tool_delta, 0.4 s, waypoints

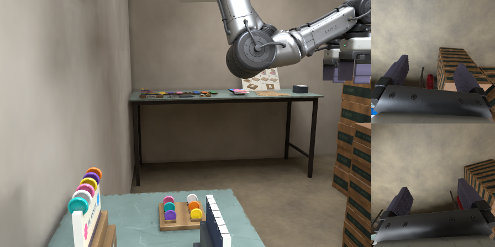R 455 62 876, 0 100 0, 9 0 100, 94. L 537 85 1172, 0 100 0, 9 0 100, 94. Base. Camera 387, 0 21 98, 100 1 0

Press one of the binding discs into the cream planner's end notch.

R539484520500500497460 L500500500 B500500500
